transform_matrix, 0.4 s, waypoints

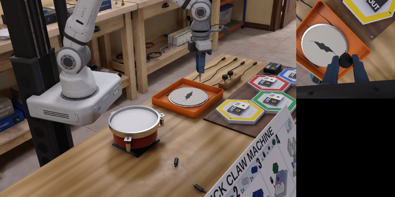R 560 96 174, 1 1 -100, 53 -85 0, 24. Base. Camera 823 -1017 673, -35 80 -48, 93 37 -5
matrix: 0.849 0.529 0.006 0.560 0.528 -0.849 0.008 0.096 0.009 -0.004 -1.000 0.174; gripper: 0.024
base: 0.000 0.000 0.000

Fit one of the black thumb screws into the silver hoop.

matrix: 0.944 0.329 0.003 0.513 0.329 -0.944 0.002 -0.052 0.004 -0.001 -1.000 0.174; gripper: 0.000
